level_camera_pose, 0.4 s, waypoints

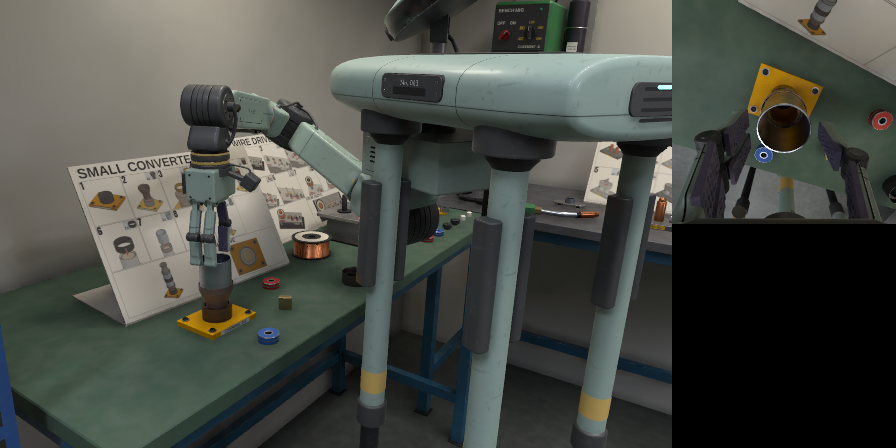R -205 311 883, 0 100 0, 23 0 97, 68. Base. Camera 449, 1 28 96, 100 -3 0
R449578471500600500523500597068 B500500500

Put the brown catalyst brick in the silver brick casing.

R449572471500600500523500597068
